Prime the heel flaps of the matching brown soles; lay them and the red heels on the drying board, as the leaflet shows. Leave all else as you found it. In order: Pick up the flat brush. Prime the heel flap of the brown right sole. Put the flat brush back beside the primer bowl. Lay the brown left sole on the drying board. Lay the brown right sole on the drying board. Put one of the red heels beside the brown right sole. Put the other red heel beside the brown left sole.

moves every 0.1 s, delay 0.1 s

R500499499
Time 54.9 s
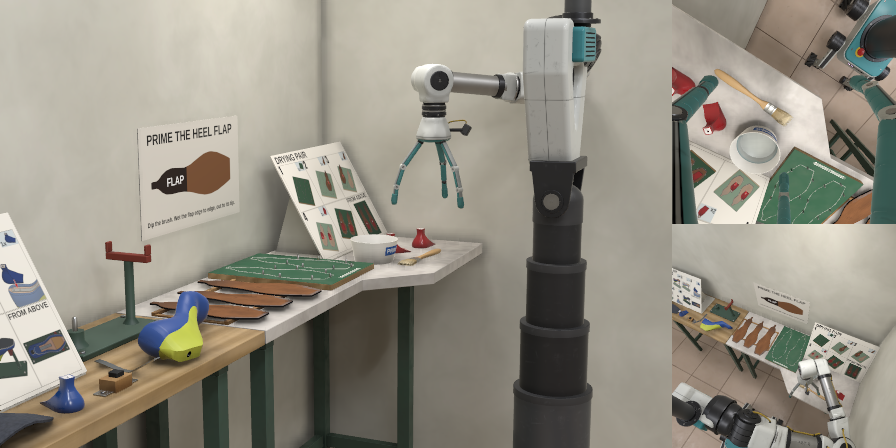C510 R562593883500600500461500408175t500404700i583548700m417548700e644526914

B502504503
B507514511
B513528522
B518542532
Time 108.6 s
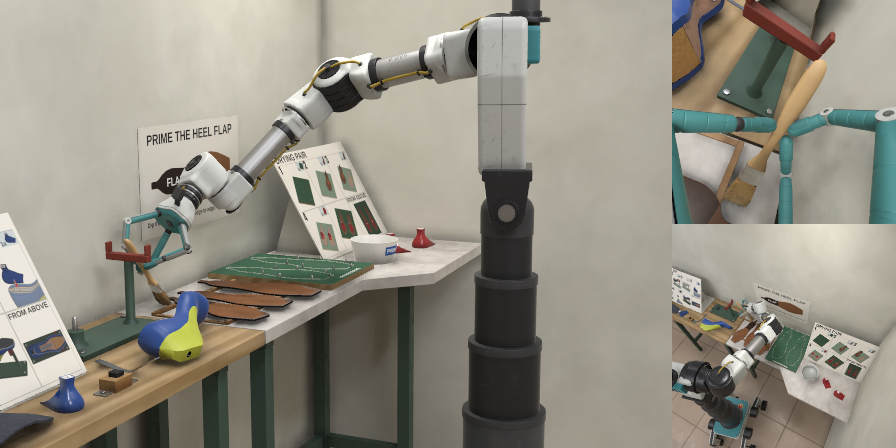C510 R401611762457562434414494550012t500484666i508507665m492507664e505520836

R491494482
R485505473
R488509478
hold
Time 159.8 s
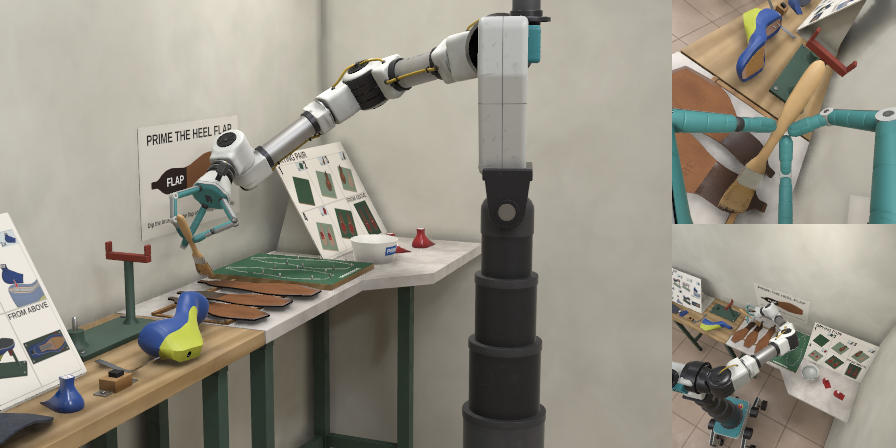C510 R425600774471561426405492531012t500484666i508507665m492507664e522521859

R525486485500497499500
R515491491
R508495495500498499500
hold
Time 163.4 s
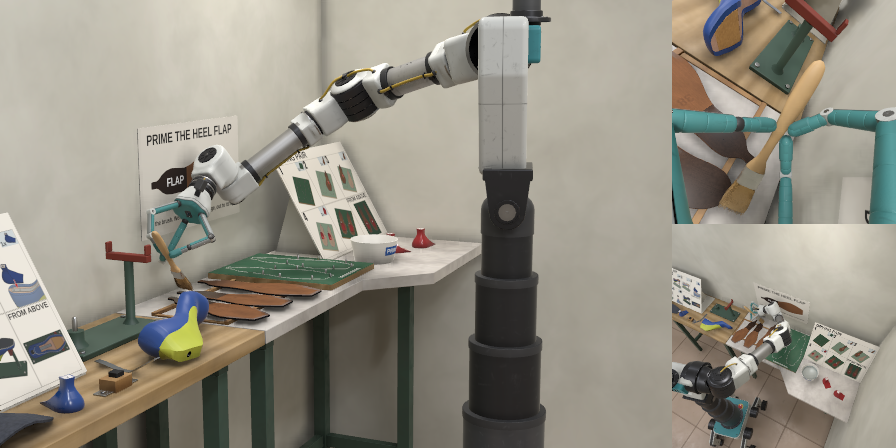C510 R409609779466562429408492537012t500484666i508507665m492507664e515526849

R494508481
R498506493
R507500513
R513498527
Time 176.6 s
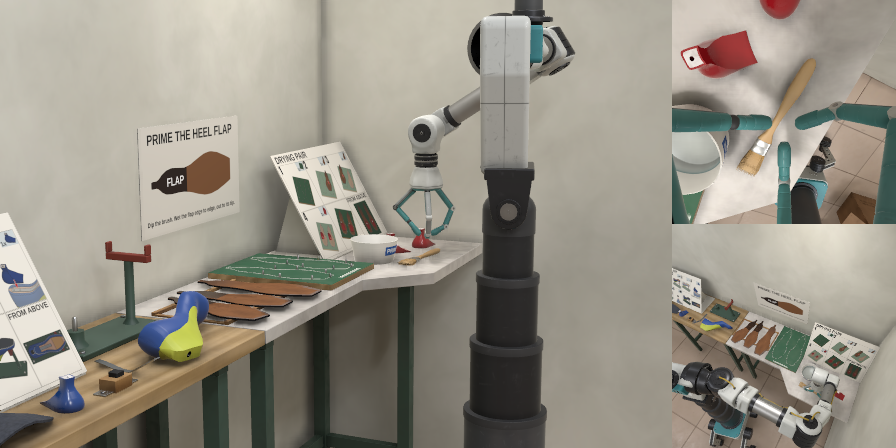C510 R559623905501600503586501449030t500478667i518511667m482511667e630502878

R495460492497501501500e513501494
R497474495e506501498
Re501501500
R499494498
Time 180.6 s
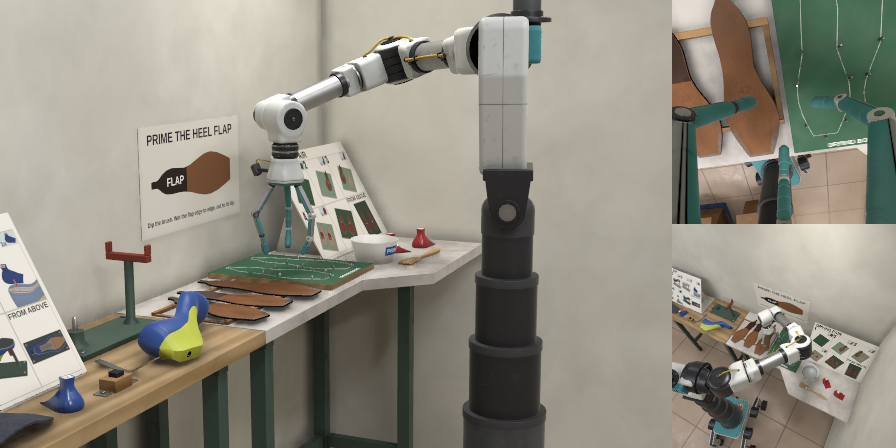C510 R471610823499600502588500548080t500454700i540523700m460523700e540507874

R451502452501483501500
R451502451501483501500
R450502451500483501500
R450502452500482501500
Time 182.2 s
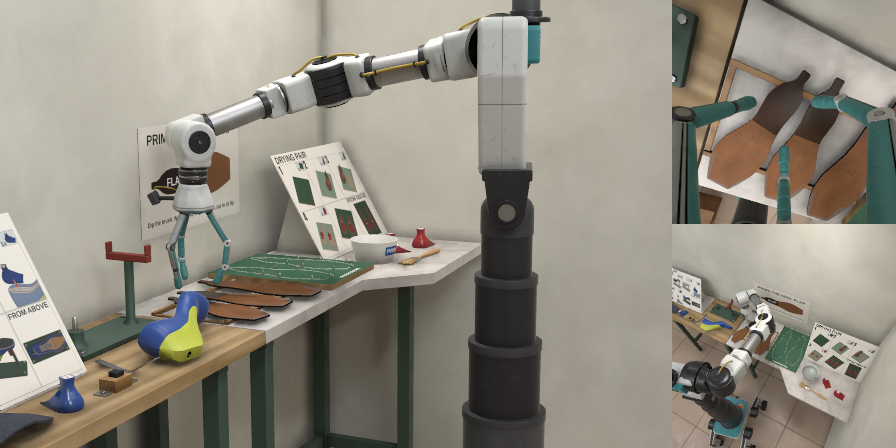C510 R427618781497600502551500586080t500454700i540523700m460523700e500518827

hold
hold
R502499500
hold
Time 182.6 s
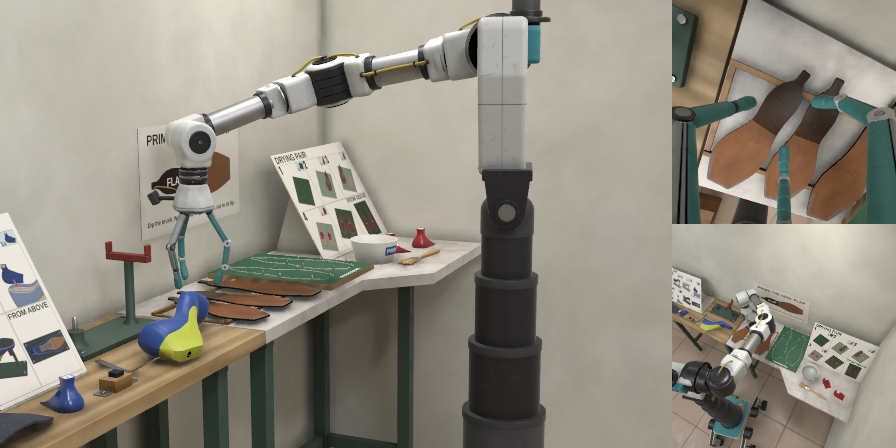C510 R427618781497600502551500586080t500454700i540523700m460523700e500518827

hold
hold
hold
R501503499501500500500
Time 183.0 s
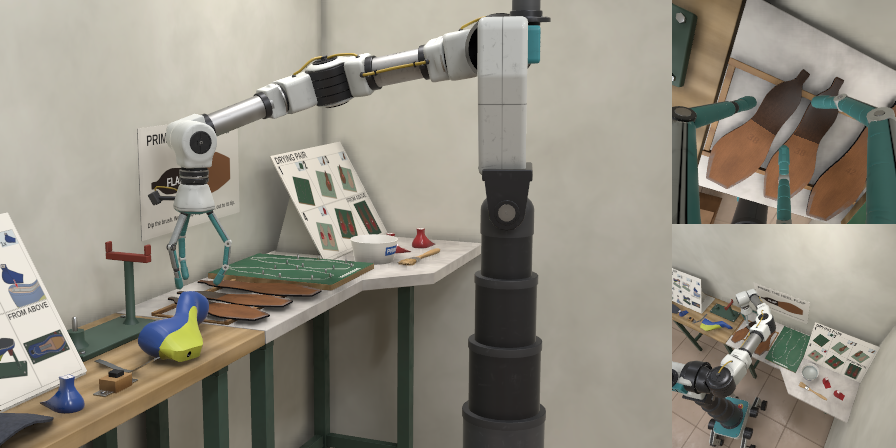C510 R427619782497600502551500586080t500454700i540523700m460523700e501518828

R501508499
R501516498
R500520498
R500521498500499499500
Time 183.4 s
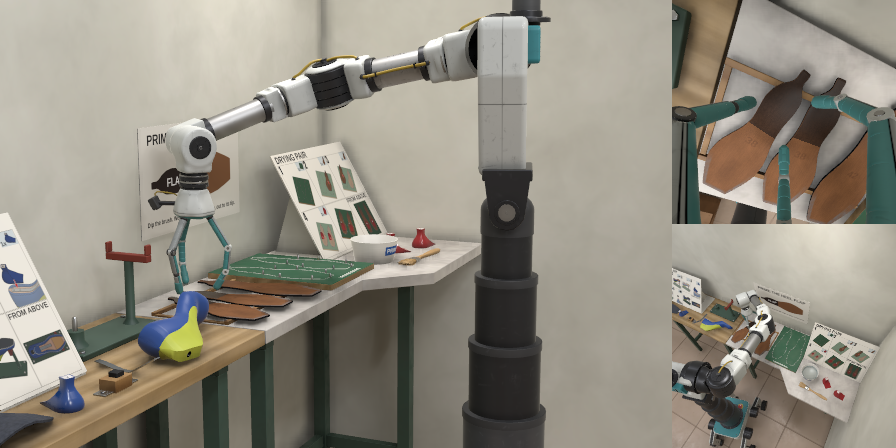C510 R427622782497600502551500586080t500454700i540523700m460523700e500519827

R501518499
R501513499
R501509499
R501507499
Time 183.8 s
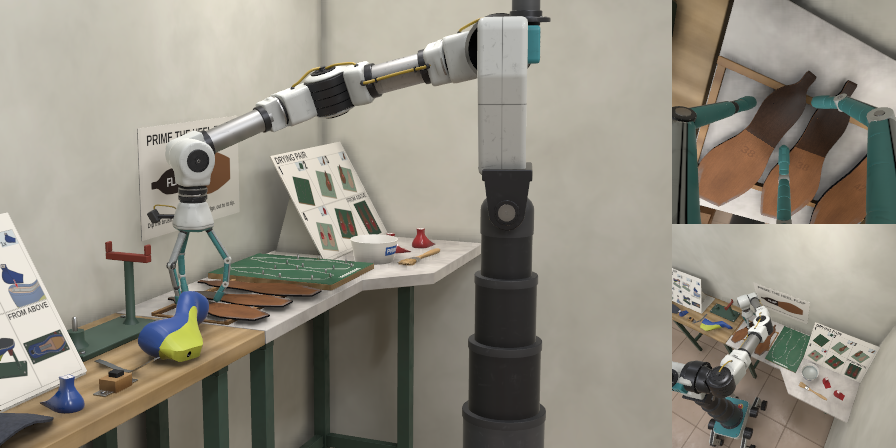C510 R427628782498600502550499587080t500454700i540523700m460523700e500523824

R501504499
hold
R501503499500500500500
hold
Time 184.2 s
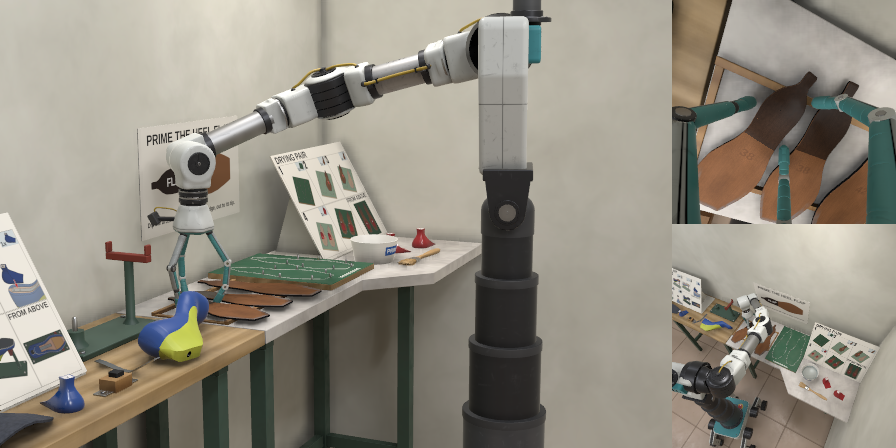C510 R427629782497600503550499586080t500454700i540523699m460523700e500524823

hold
R502500499
R502499499i502499501
R501498498
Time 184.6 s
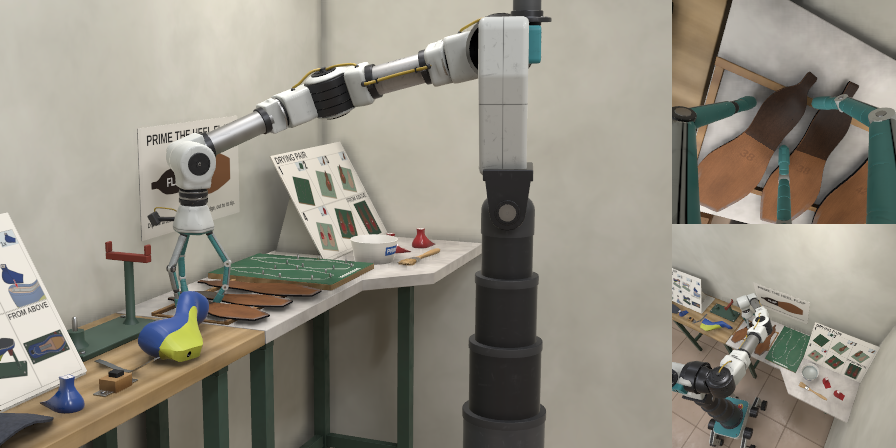C510 R427629781497600503550499586080t500454700i540524699m460523700e500524823

R500497496
R499497494
R498498492
R498498492i499500500
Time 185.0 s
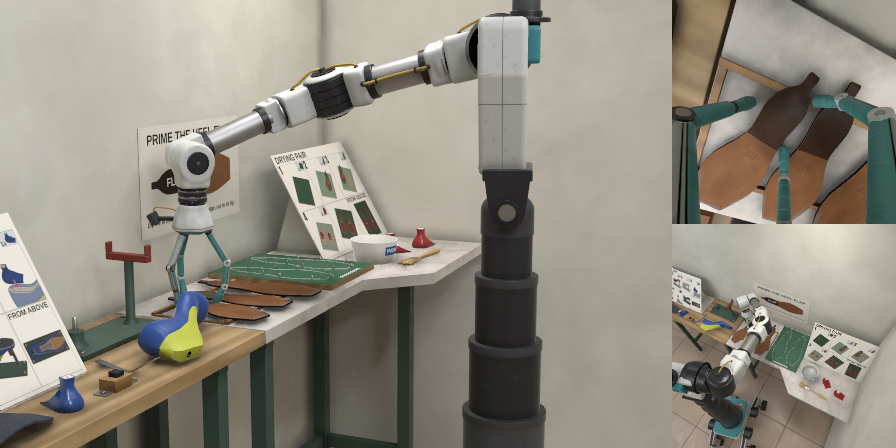C510 R427629780498600503550499587080t500454700i541523700m460523700e500524822

hold
R500498496
hold
hold
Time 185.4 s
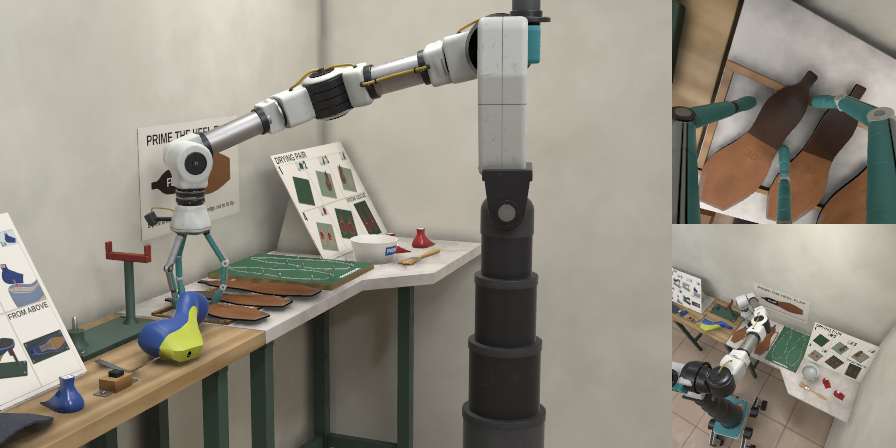C510 R426629779498600503550499587080t500454700i541523700m460524700e499524821

hold
R502499498t500502499i497499499m503498499
R504499498500501500500t500509498i488494498m511493498
R507499499t500517497i479488496m521487496
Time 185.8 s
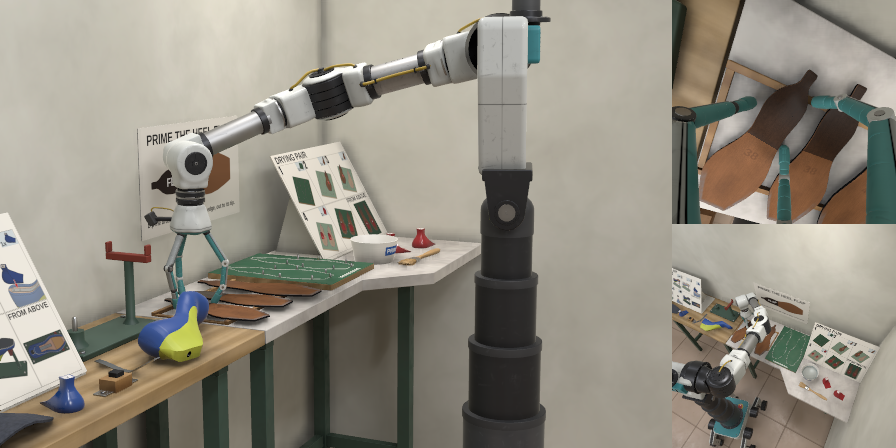C510 R426629779498600502550499587076t500455699i539522699m462523699e499524821

R508499499t500498501i502501501m498501501
R508500500500501500500m491504502
R507502499t500490502i512506502m485507502
R505504498t500491501i504502500m496502500
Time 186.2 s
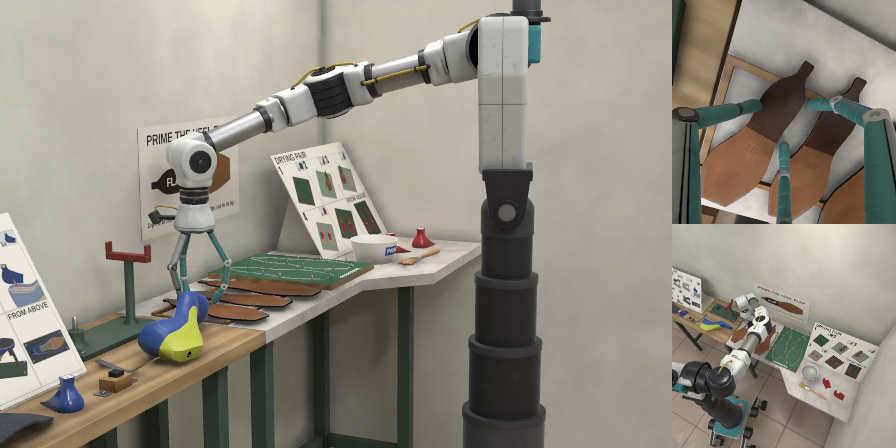C510 R428628779497600502551500586071t500460699i536521700m463522700e500524823

R503505498t500492501
R502504498
R501500499501500500500t500501500m501499500
Rt500504499
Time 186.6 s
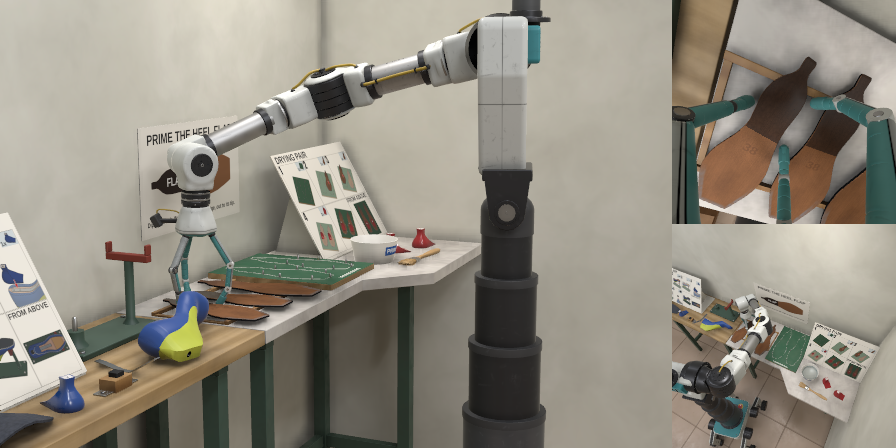C510 R429630778498600502552499586079t500452700i538522699m461523700e500524823

hold
hold
Rt500501500
Rt500503500i498499500m503499500
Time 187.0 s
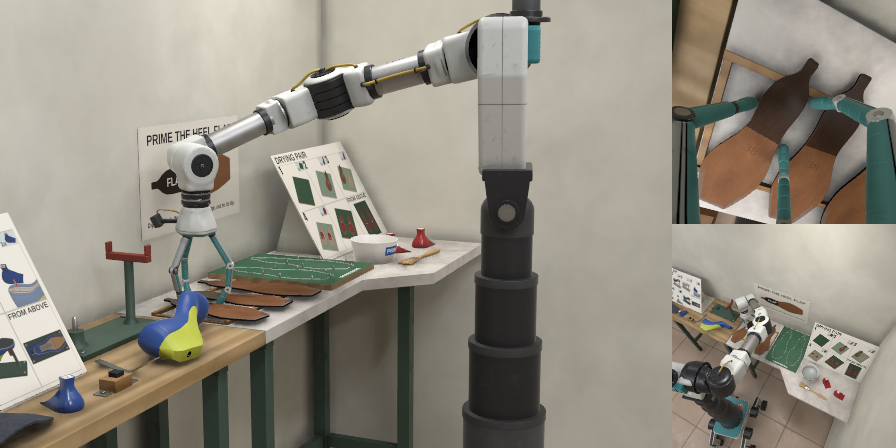C510 R429630778498600503552499586076t500455699i538522699m461522700e500524823

Rt500508500i493496500m508496500
Rt500512500i490494500m511494500
Rt500500501i496497500m511494500
Rt500503499i497497499m502497499
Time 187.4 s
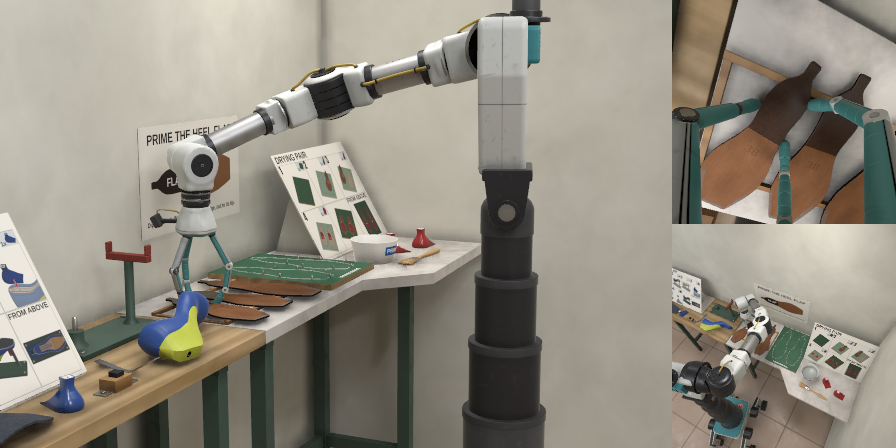C510 R429630779498600503552499586065t500460700i534521700m469520700e500524823

Rt500508498i492493498m504495498
Rt500514497i487491497m506493497
Rm508492498
Ri490490498
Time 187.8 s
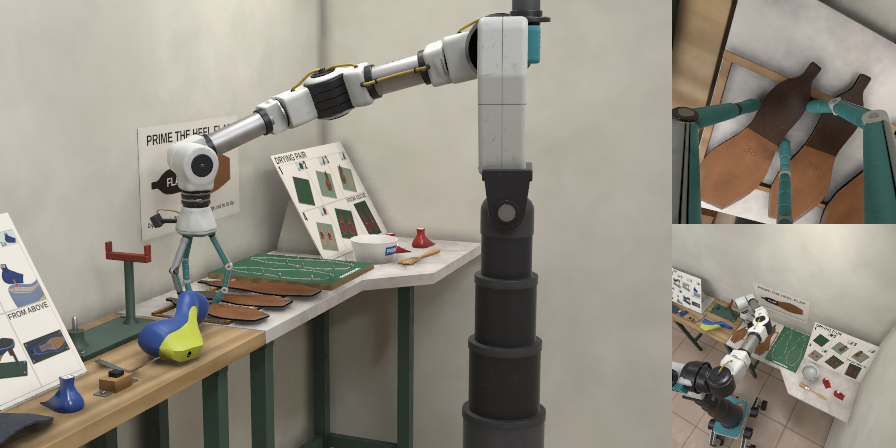C510 R429630779498600503552499586062t500460699i531521699m471519699e500524823

Rt500511499i492489498m507492498
Ri492488498
hold
Rt500512498i492488498m505492499
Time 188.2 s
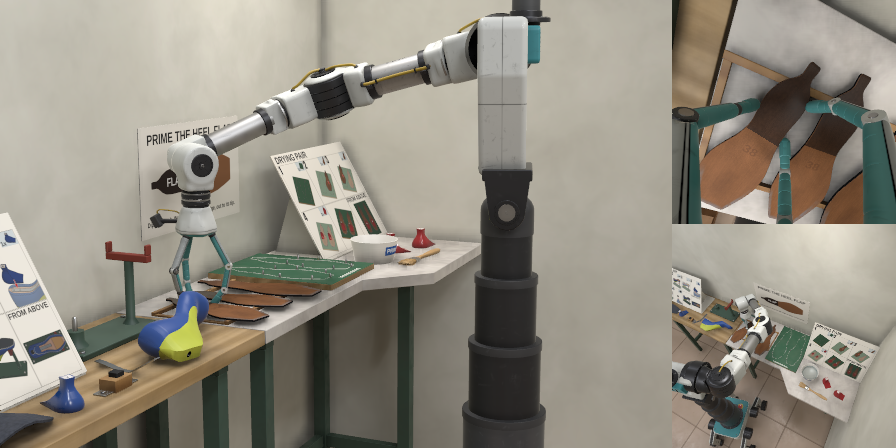C510 R429630779498600503552499586062t500459699i531520699m472518699e500524823

hold
hold
R501498499
R501496499i493489498m503492499
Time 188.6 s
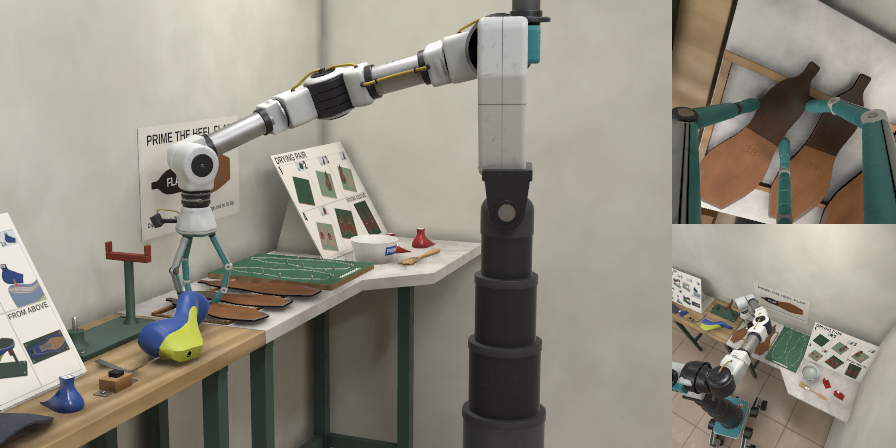C510 R429630779498600503552499586061t500459699i531519699m472518699e500524823

R501491499
R501486499
R501482499
R501480499i494488498
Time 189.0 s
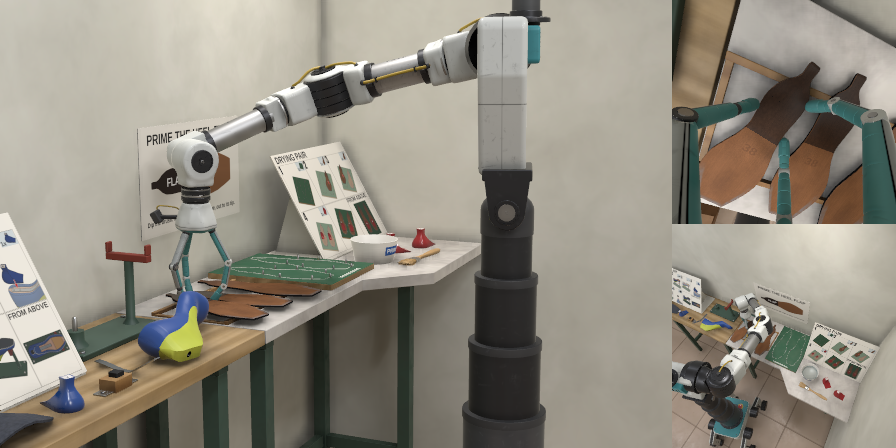C510 R429627779497600503552499586062t500459699i531519699m471517699e500523824

R501481499
R501484499
Rm502492498
R501495499
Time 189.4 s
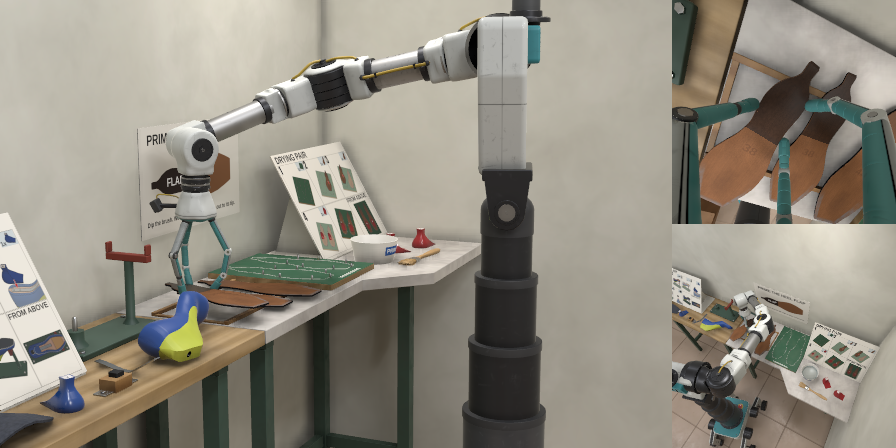C510 R429621779497600503551499586062t500458699i532518699m471517699e500520825

hold
hold
R503495505500499499500
R506491514
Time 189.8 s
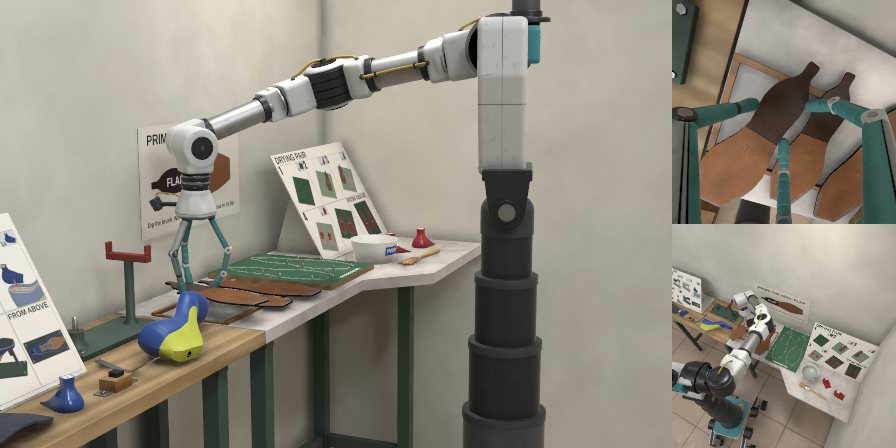C510 R429621779497600503552499586062t500458699i532518699m471517699e500519826

R512487529500498500500
R517486543500497500500
R521489556500496500500e523488548
R524494562500496499500
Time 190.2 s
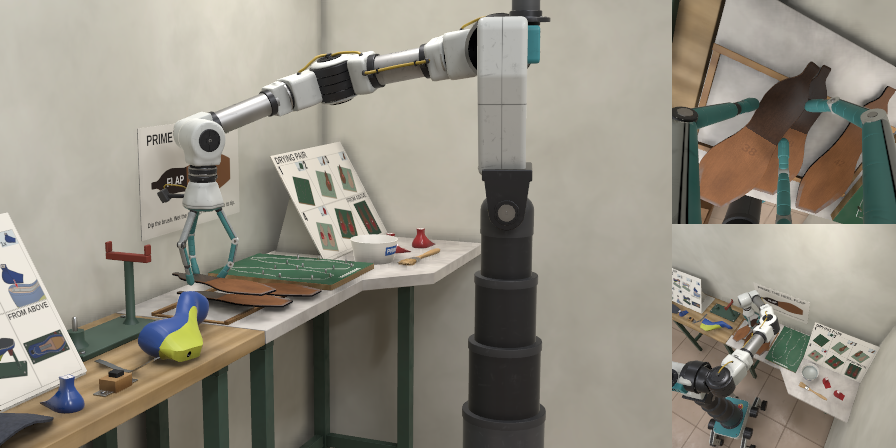C510 R433617789497600503549499587062t500458699i532518699m471516699e503517834

R525497565500496499500
R525498566499496499500
R525498566499496499500
R526498566499496499500
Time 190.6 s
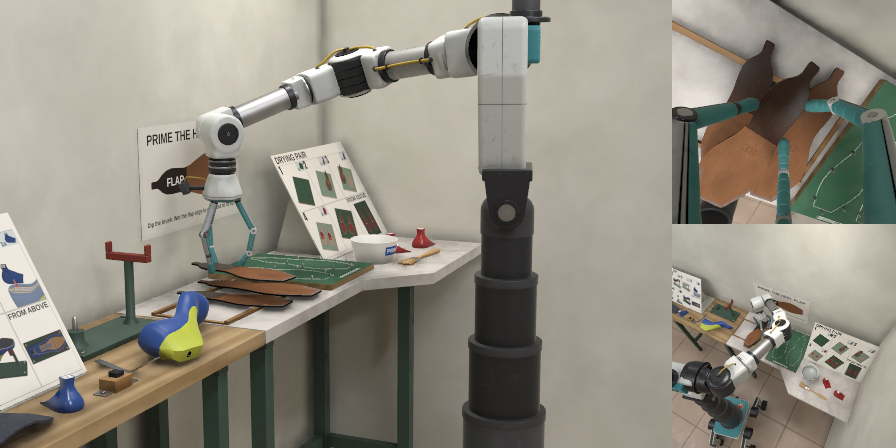C510 R440617809498600503545499589062t500458699i532518699m471516699e513514851

R526498566500496499500
R526498566500496499500
R525498566500496499500
R525498566500496499500e535495527
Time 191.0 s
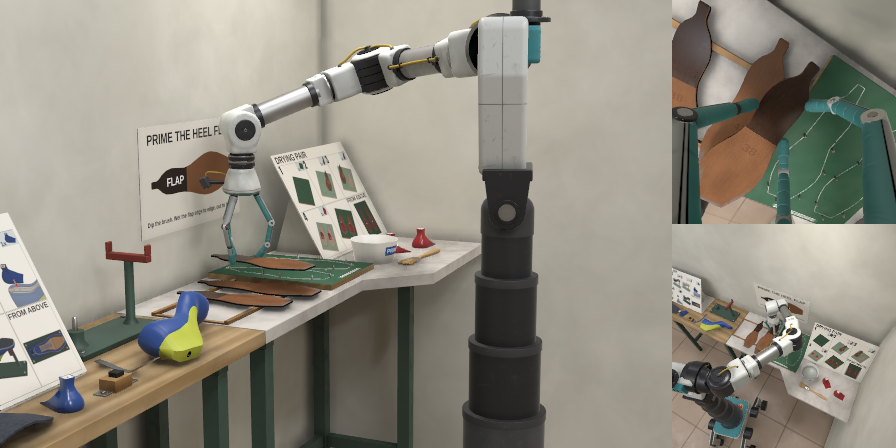C510 R449617834498600502541499591062t500458699i532518699m471516699e526513864

R525498566500496499500
R525497567500496499500
R525498566500496499500
R525499565500496500500
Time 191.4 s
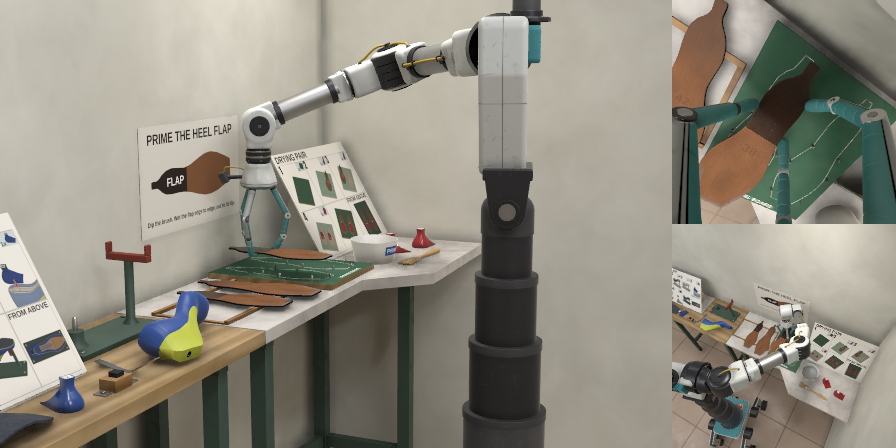C510 R457616857499600501536499593062t500458699i532518699m471516699e538511873

R523502561500496500500
R521504554500496500500
R516506541i493490498m501492500
R511506527
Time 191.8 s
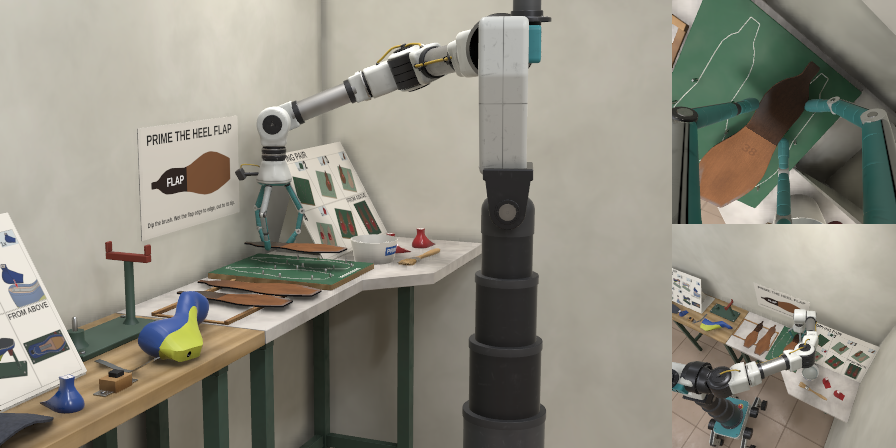C510 R465618878499600501532500595062t500458699i532518699m470516699e548511878

R506503514501499500500
Ri494489498m503493499
hold
hold
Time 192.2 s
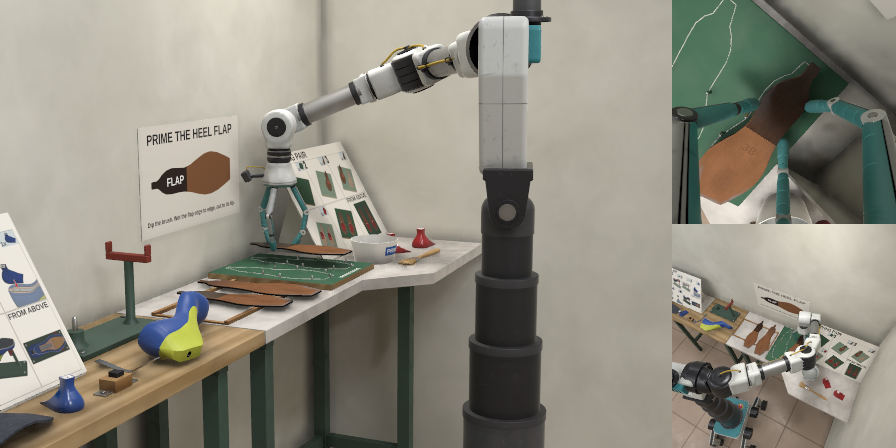C510 R467619883499600501530499595062t500458699i531518699m469516700e551512879

hold
R501498498
hold
R501498497
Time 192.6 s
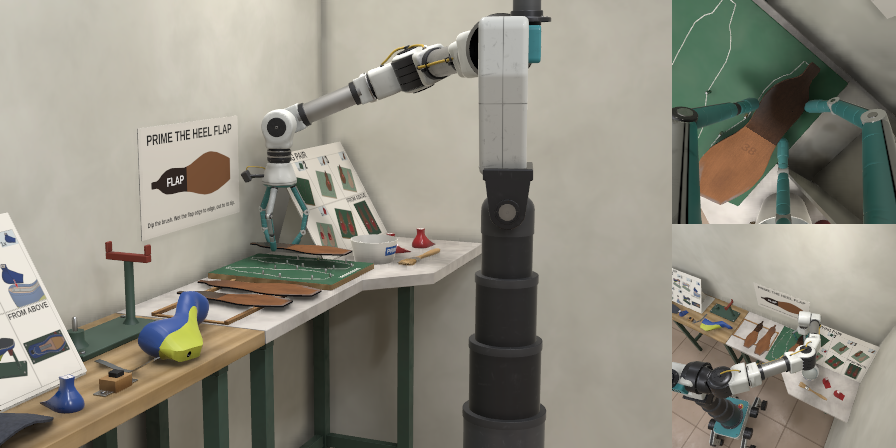C510 R467619883499600501530499595062t500458699i531518699m470516700e551512879

hold
hold
R501497498499500500500
hold
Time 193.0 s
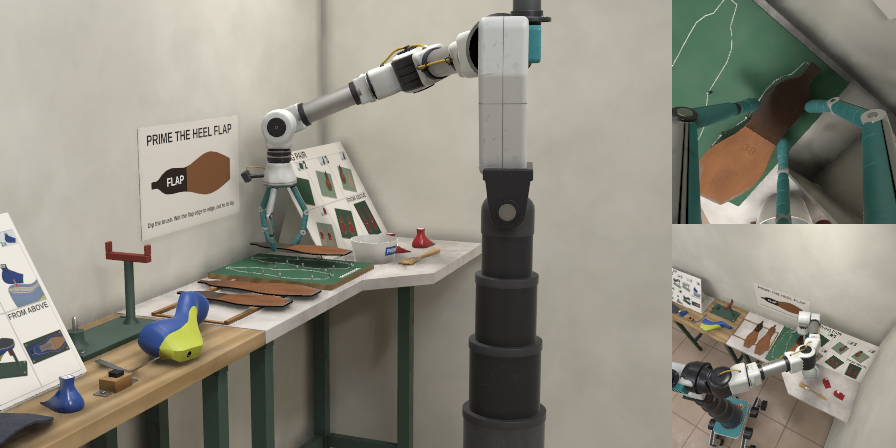C510 R467619883499600501530499595062t500458699i531518699m470516700e551512879

hold
hold
hold
R502499498500499500500
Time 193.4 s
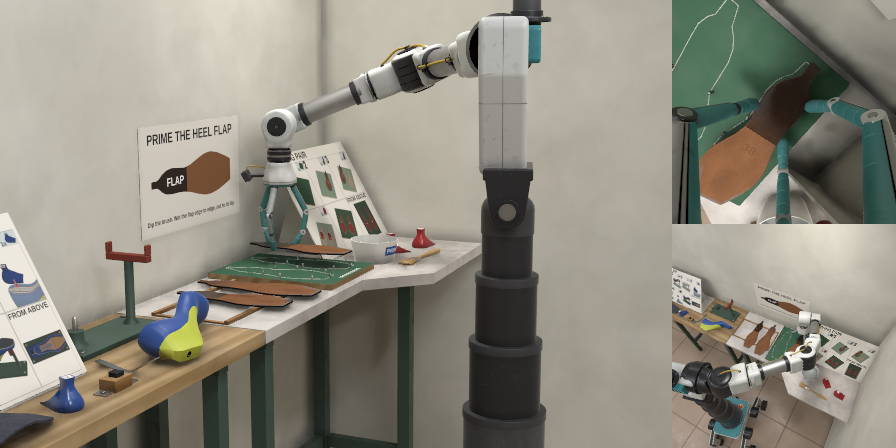C510 R467619883499600501530500595062t500458699i531518699m470516700e551512879

R502500498
R502502498
R502505499
R501508499
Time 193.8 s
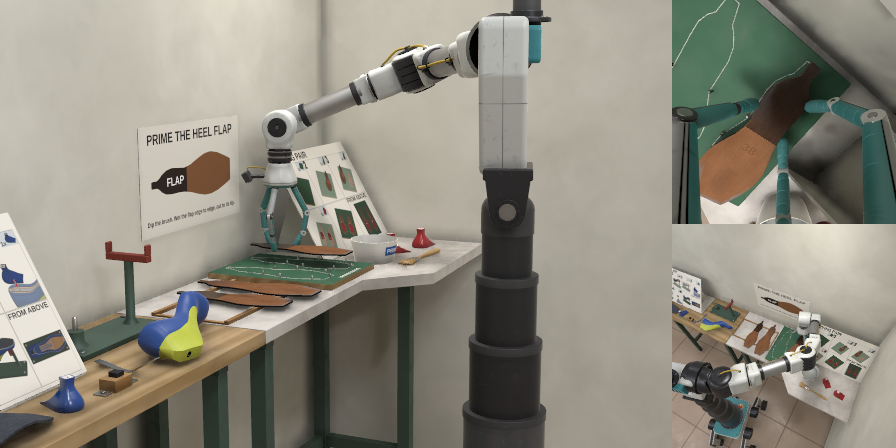C510 R467620883499600501530500596062t500458699i531518699m470516700e551512879

R501510499
R501510499
R501510499
R501510499
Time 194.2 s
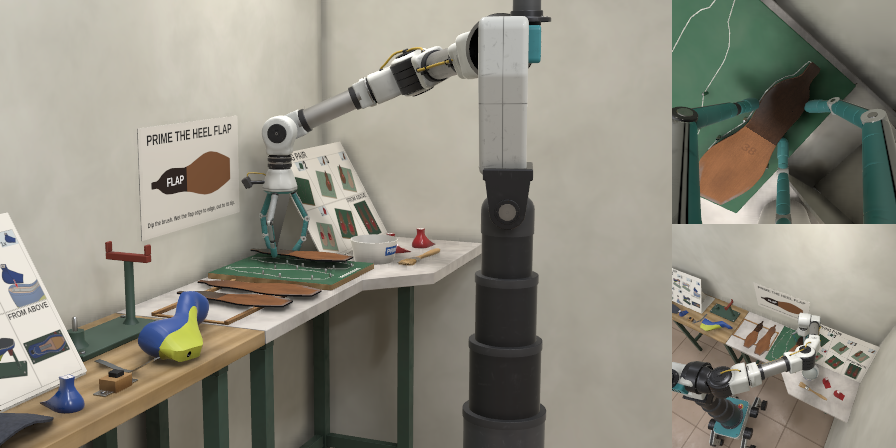C510 R467624883499600500530500596062t500458699i531518699m470516700e550514879

R501508498
R501505498
R501502498
hold
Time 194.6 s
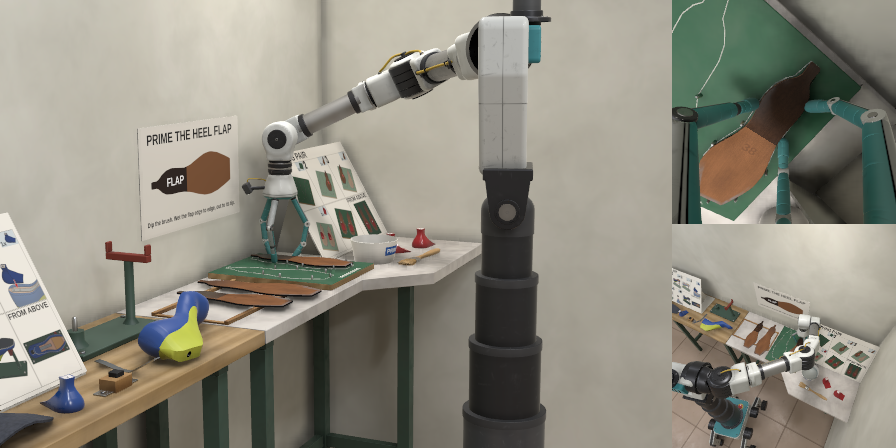C510 R467627883499600500530500596062t500458699i531518699m470516700e550516878

hold
Rt500507499i497495499m501496499
Rt500499500i500500501m500500501
Ri501500500m499501500
